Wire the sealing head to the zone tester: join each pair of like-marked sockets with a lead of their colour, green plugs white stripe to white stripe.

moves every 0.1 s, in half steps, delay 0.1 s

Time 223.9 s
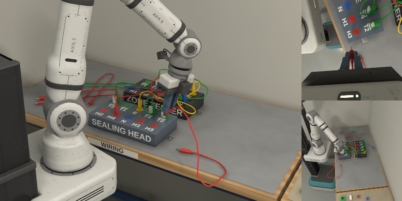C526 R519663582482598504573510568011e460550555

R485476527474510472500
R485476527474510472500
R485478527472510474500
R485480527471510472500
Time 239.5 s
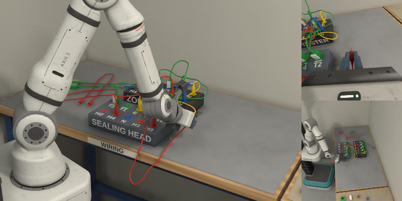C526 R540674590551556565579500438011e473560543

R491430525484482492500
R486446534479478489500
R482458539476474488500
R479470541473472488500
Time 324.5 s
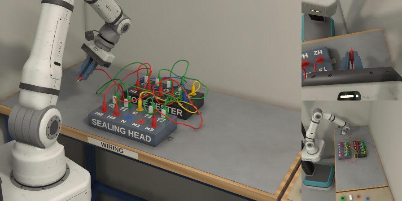C526 R447659636447584490430463561011e446559573

R550474467527474486500
R550480467526474488500
R551486468526474488500
R552492470526474488500
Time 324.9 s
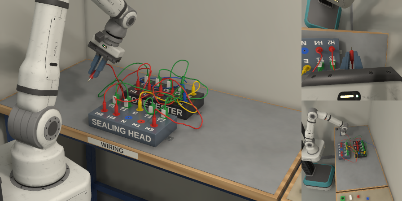C526 R458654629456590498417460538011e445555562

R551494468526474488500
R551496468527476486500
R551496468527476486500
R550496467525474486500
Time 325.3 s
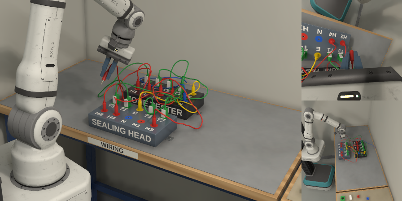C526 R469653622464593509408463514011e443552553

R551496468525474486500
R550496469527474486500
R550496469527474486500
R548496468526474488500
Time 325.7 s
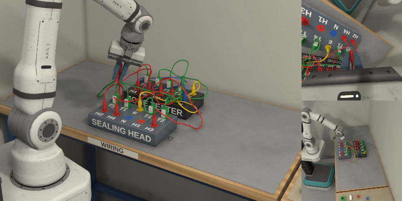C526 R480652615471593521404472490011e441551546

R550498469526474488500
R550498469527474486500
R550498469527474486500
R547502469526476488500
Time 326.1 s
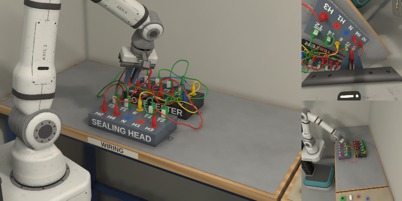C526 R490651608475591533406485468011e441550542

R545508470524476489500
R536530478520480490500
R525554486514486492500
R512578493
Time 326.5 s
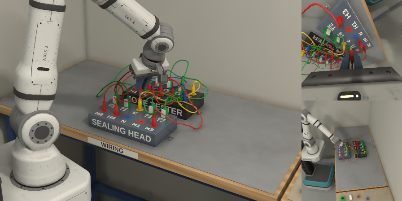C526 R498656603475587544412499452011e445551542

R505588496502498499500
R500574497
R500548500
R500522500
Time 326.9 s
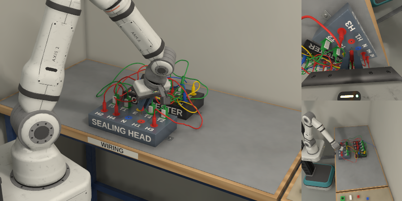C526 R500672602475586544413500451011e456554547

hold
hold
hold
hold
R498508501504500502500
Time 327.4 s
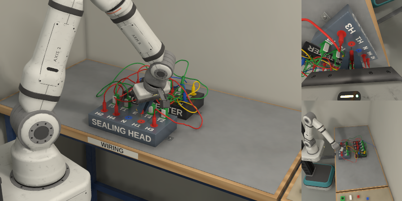C526 R500673602476586544413501451011e458555548

R497516500508500504500
R499516498508500504500
R499512498
R498510501
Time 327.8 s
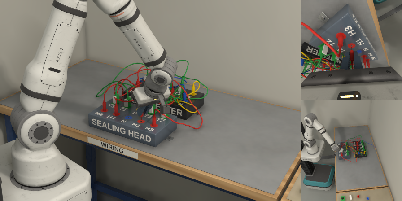C526 R499676602474584548413501451011e461556548

R498510501
R500510500
R500510500
hold
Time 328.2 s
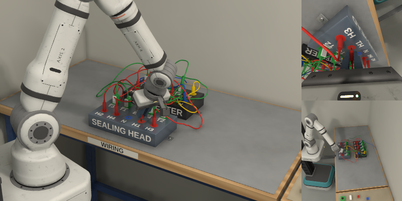C526 R499678602474584548413501451011e463556549

hold
hold
R500514500
R498526501
R498530504
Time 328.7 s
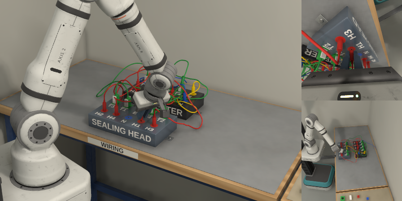C526 R499680602474584548413501451011e464557550

R496526505
R496522505
R496520505
R498510504
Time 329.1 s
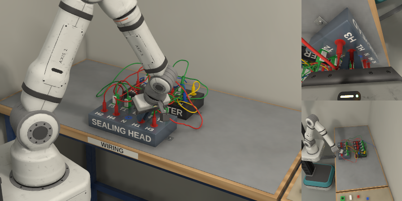C526 R499681602473583549413501451011e466558550

R498498501
R498496501
hold
hold
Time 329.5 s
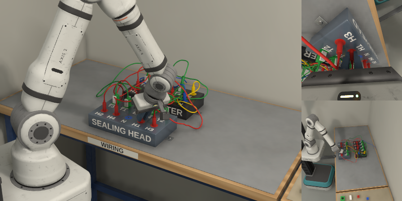C526 R499681602474584548413501451011e465558550

R500502500
R500506500500500500515
hold
hold
hold
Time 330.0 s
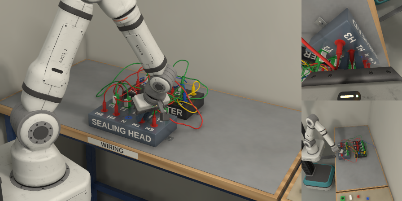C526 R499682602474584548413501451020e466558550

hold
hold
R507484492
R511468481
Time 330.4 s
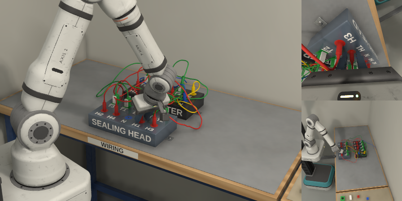C526 R499682602474584548413501451026e465558550

R513456475
R515452473
R514458476
R511468481
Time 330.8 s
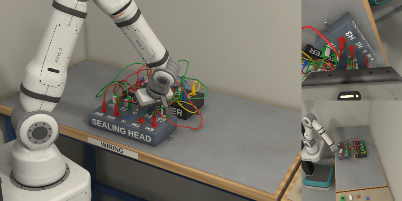C526 R502674598474584548413501451026e461555546

R505482491
hold
R500500500
hold
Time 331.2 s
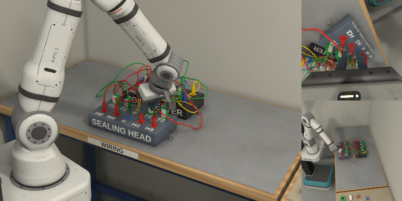C526 R503669595474584548413501451026e458554544

R500498500500500500504
R500484500
R501468502
R502452509497504500500
R506446521496508498500
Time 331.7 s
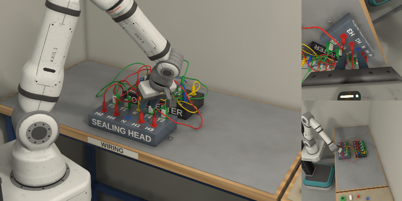C526 R503666595474584548413501451030e456553543

R513458543491518495500
R519478561485526494500
R525492574482532493500
R527500580484534495500
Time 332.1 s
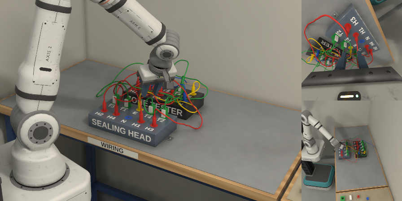C526 R506658603482588545408501462030e450552543

R525502582485536497500
R526502583485536497500
R526502586488536497500
R524502587489538499500
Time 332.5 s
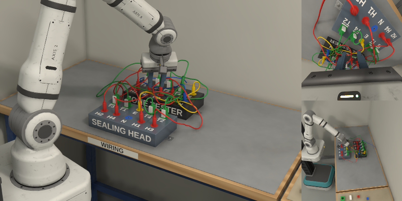C526 R511658620495593536401500486030e453554551

R526500589493538500500
R526500589496540501500
R527502590496540501500
R525500592497540500500
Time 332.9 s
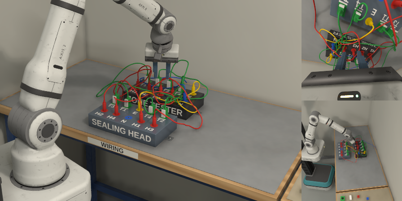C526 R517658639504595531401500513030e458558563

R525500592500538500500
R525500592504538499500
R526500593506540498500
R526500593506540495500
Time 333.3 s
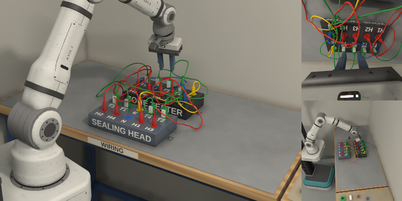C526 R523658658512595528408500540030e463565576

R527500590508538494500
R526500589510536493500
R526500586511536491500
R526504586511536489500
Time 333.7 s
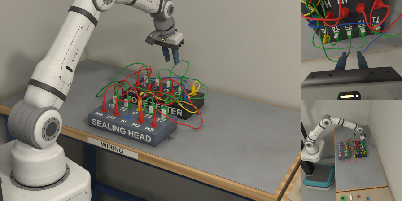C526 R528658678523593527423500564030e466575588

R526516583513536487500
R526530583512534486500
R525546582512534483500
R525560574511532481500
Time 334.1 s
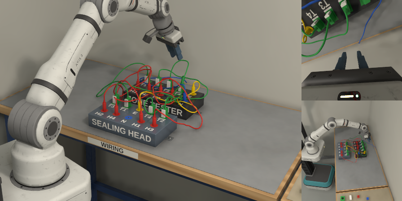C526 R534661695538589527442500581030e467588601

R520568563511528484500
R517568545507522487500
R510556525505512491500
R503540510
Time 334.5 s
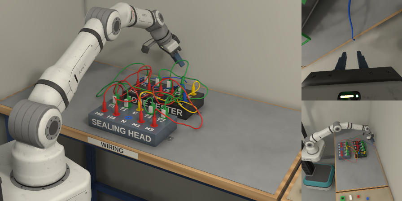C526 R539674709552582523460500591030e468606614

R501520502
hold
hold
hold
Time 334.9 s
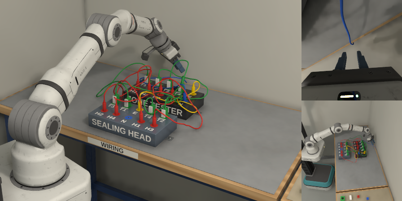C526 R539680711554581523461499592030e468610616

hold
hold
R499520498498500501500
R500542497
R500552497
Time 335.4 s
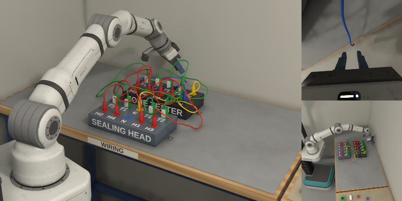C526 R539682710554581523461500592030e468611616

R500542497
R499528498
R500520500
hold
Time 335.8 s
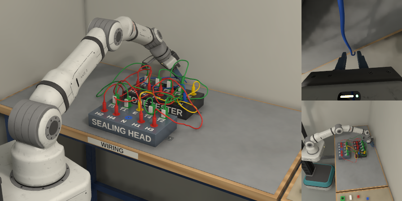C526 R539691710554581523461500592030e469614617

hold
R500498500499500498497
hold
R498500501500500500500
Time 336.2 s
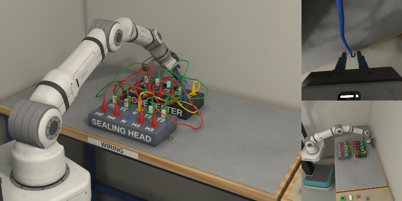C526 R539692710554581522461501592030e469615618

hold
R499498498500500500497
hold
R500498500500500500497
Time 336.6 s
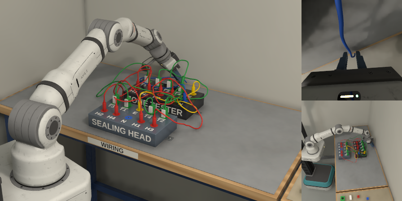C526 R539692710554581522461501592024e469615618

hold
R500500500500500500497
hold
R500500500500500500497
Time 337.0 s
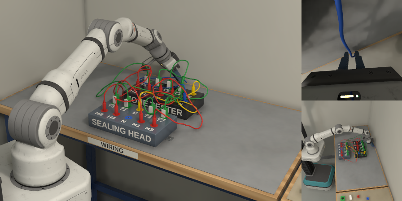C526 R539691710554581522461501592018e469615618

hold
R500500500500500500497
hold
R499498498500500500497
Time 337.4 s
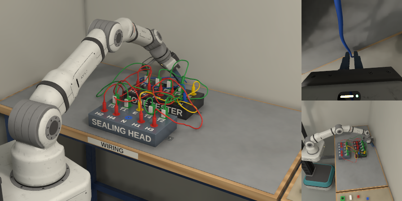C526 R539692710554581522461501592012e469615618

hold
R500498500500500500497
hold
hold
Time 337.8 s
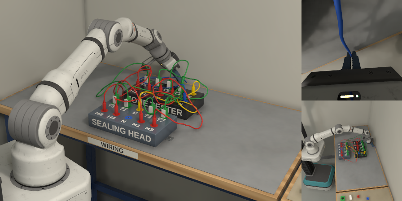C526 R539691710554581522461501592003e469615618

hold
hold
R500492500
R500482500
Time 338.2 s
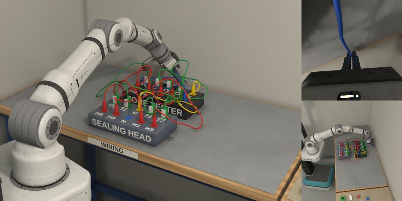C526 R539691710554581522461501592003e469615618

R500468500
R500460500
R498456501
R497456500
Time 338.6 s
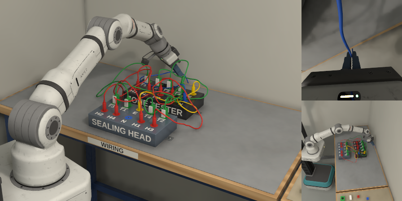C526 R539685710554581522461501592003e469613617

R496454501502498499500
R494454502502496499500
R492454503502496499500
R491452502500496497500
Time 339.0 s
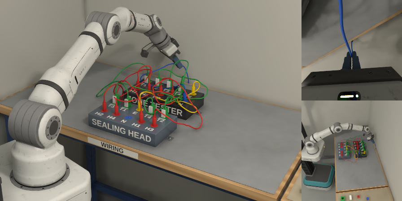C526 R538675711554581524459500591003e467608615

R490448500500494497500
R487444503500492497500
R485444504502492499500
R482446503502492499500
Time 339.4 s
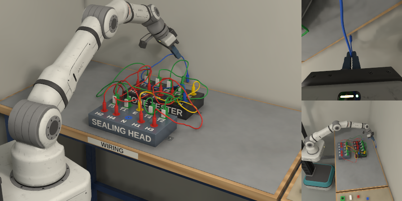C526 R536664711554580527455501589003e466603613

R486454501502494499500
R490468500500496500500
R496484501500498500500
hold
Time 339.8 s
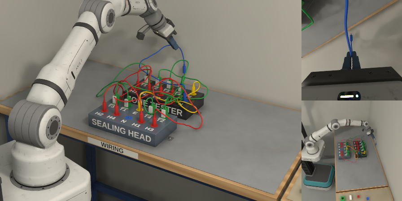C526 R533656712554579529452500588003e464597611

hold
hold
R496500501500496500500
R490498503500490500500
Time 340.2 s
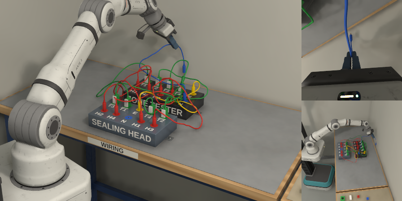C526 R533656712554579530451500587003e463597611

R482496506500482500500
R475496510502474499500
R467494510502466499500
R461494512500462500500
